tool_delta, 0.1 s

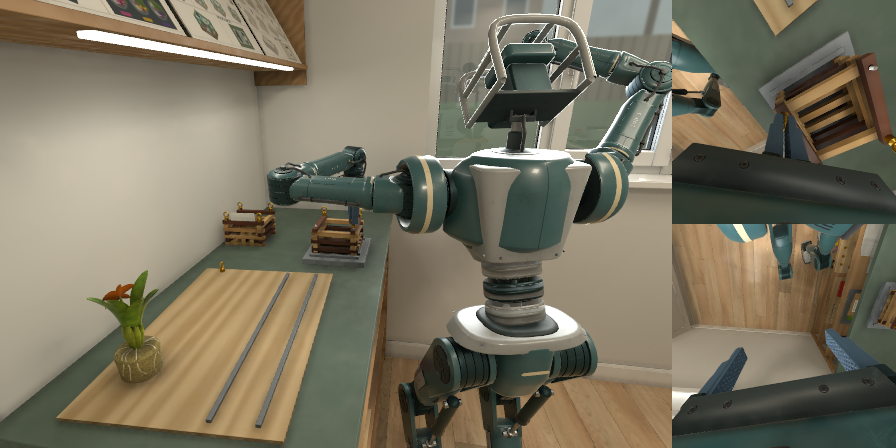R 549 93 1130, 0 100 0, -99 0 -12, 110. L 50 398 1147, -1 100 1, -56 -1 83, 5. Base. Camera 550, -1 34 94, 100 2 0

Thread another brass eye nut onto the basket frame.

R500500500 L500500502500500534495 B500500500
